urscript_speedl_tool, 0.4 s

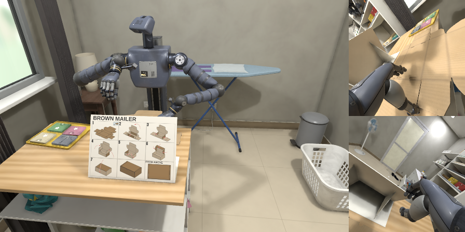R -327 434 1042, -5 93 -37, -12 -38 -92, 31, tips 15 24 124, 21 70 125, 4 70 126, -13 70 121, -27 73 110. L -112 720 1178, -20 97 -11, 85 23 47, 96, tips 16 10 122, 21 -106 124, 4 -106 125, -13 -107 122, -28 -104 102. Base. Camera 745, -2 47 88, 100 3 0

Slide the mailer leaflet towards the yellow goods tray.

speedl(in_tool([0.204, 0.111, 0.029, -0.21, 0.01, 0.01]), a=5) # right
rq_move(172) # right
set_thumb([0.000, 0.000, 0.000]) # right
set_index([0.000, 0.000, 0.000]) # right
set_middle([0.000, 0.000, 0.000]) # right
set_ring([0.000, 0.000, 0.000]) # right
set_little([0.000, 0.000, 0.000]) # right
speedl(in_tool([0.000, 0.000, 0.000, 0.00, 0.00, 0.00]), a=5) # left
rq_move(0) # left
set_thumb([0.000, 0.000, 0.000]) # left
set_index([0.000, 0.000, 0.000]) # left
set_middle([0.000, 0.000, 0.000]) # left
set_ring([0.000, 0.000, 0.000]) # left
set_little([0.000, 0.000, 0.000]) # left
set_base([0.000, 0.000, 0.000])
